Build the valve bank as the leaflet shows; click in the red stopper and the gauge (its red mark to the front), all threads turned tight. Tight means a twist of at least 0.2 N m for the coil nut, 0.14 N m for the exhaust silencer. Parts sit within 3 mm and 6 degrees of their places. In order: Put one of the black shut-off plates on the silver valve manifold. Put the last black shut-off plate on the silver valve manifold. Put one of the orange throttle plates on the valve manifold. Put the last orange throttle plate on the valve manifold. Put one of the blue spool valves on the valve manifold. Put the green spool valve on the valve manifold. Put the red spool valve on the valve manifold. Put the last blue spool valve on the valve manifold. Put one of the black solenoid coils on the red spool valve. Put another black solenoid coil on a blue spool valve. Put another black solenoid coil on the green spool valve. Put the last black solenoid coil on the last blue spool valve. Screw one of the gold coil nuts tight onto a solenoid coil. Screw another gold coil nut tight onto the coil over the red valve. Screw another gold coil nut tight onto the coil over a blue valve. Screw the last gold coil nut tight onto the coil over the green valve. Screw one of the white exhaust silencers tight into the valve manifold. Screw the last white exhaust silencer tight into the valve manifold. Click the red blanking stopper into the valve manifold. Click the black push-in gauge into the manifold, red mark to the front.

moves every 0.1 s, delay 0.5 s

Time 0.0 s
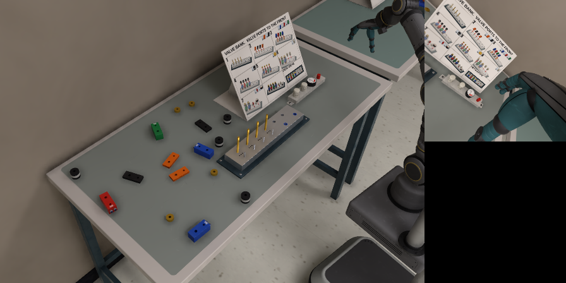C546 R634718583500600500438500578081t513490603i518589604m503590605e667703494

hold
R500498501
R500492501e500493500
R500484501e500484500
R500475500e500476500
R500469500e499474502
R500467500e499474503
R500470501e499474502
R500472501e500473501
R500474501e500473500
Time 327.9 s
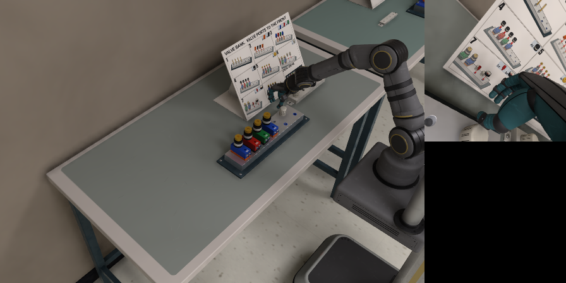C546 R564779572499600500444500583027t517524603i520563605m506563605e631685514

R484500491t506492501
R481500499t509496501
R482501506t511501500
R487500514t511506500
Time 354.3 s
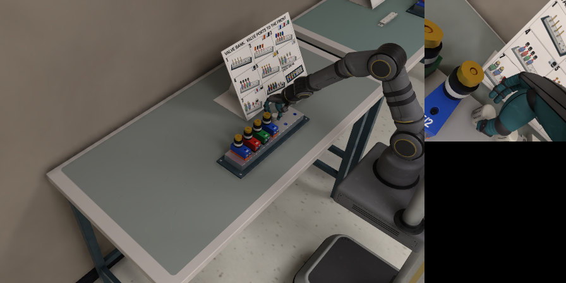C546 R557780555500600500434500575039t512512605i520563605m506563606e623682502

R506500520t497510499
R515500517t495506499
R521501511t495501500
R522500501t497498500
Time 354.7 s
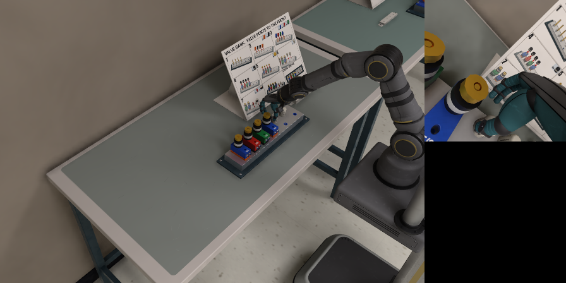C546 R552780556500600500434500575040t515511605i520563605m506563606e621684505

R520500489t499495501
R512499481t501495501
R501500478t501496501
R490500482t501497500
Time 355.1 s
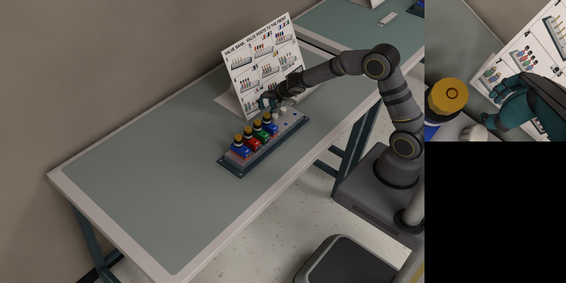C546 R553780562500600500434500575028t514522604i520563605m506563606e623685508

R483500487
R480500495t504499500
R479500503t505502500
R482500511t505505500
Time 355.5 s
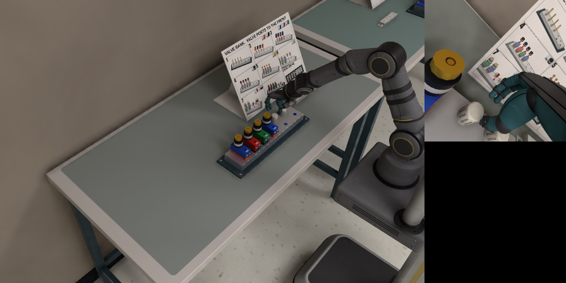C546 R559780559500600500434500575033t512518604i520563605m506563606e625682503

R488500517t503508500
R497500521t501510499
R506500521t498510499
R515500518t496508499
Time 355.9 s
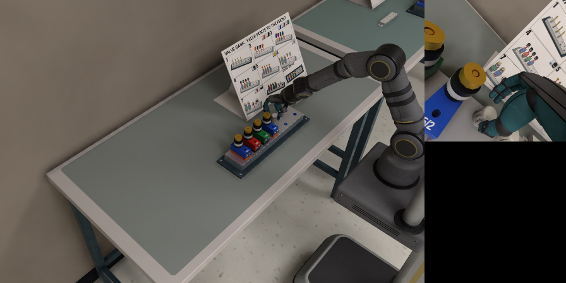C546 R555780555500600500434500575041t511510605i520563605m506563606e622683502

R522500512t494503500
R524500501t494499500
R521500489t496497500
R512500481t499495501
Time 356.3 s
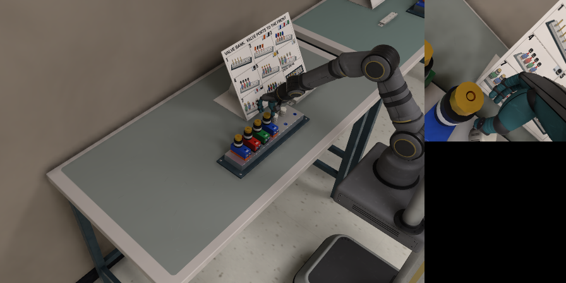C546 R551780559500600500434500575035t519515604i520563605m506563606e621685506

R500500478
R490500482t501496501e494498490
R483500488
R480500495t503499500
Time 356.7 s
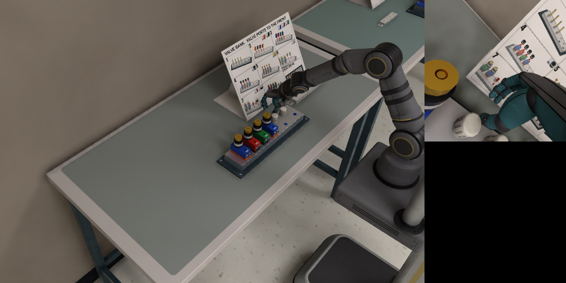C546 R557780562500600500434500575029t513521604i520563605m506563606e625683506

R479500503t504502500
R482500511t505505500
R489500518t504508499
R497500521t502510499
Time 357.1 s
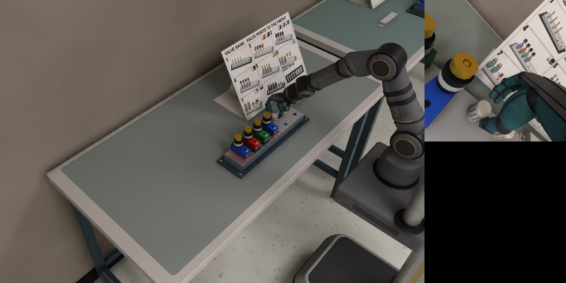C546 R558780556500600500434500575036t510514605i520563605m506563606e623682502

R506499521t499510499
R514500518t496507499
R522500512t494502500
R524500501t494498500
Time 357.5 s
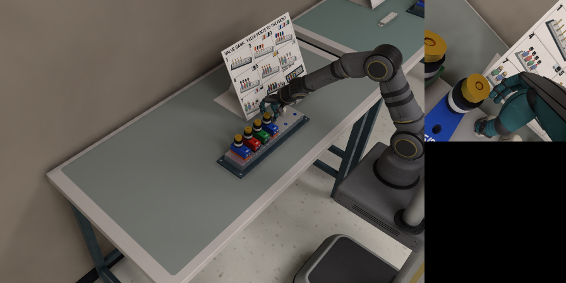C546 R552780556500600500434500575041t515509605i520563605m506563606e621684505

R522500489t495496500
R514500479t498496501
R504500474t500496501
R498500477
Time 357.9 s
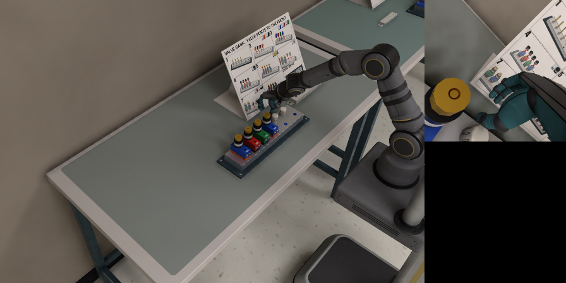C546 R553780562500600500434500575029t517522604i520563605m506563606e623685508

R497499485t501498500
Rt501499500
R500500499
hold
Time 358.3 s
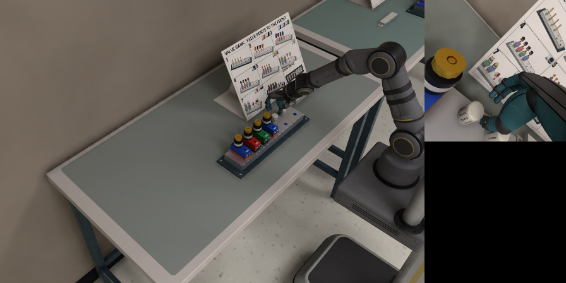C546 R560780558500600500434500575032t511518604i520563605m506563606e625681503

hold
hold
R499499500500501500500t500503500i500498501m499496500
R499498499t500509500i500493501m499491500
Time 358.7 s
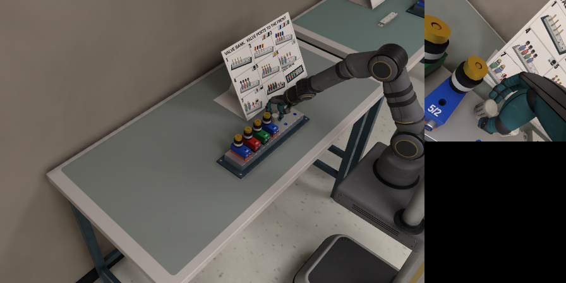C546 R559780553500600500434500575035t513515605i520563605m506563606e624680500

R499498499500502500500t500512500i500489500m500489500
R500498500500502500500t500508499i500496499m500496499
R500499500500502500500t501516495i499493497m500492496
R500499500500502500500t503524491i498491497m499488494
R500499500500502500500t503524491i498490497
R500499501500503500500t502519493i499492498
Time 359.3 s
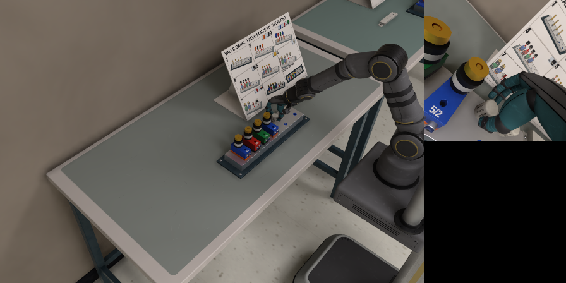C546 R559780553500600500434500576025t513520605i520559606m505557606e623680499

R500499501500509500500
R500499501500516500500
R500499501500522500500t502522492i499491497m500488495
R500499501500524500500t503525490i498489496m500486494
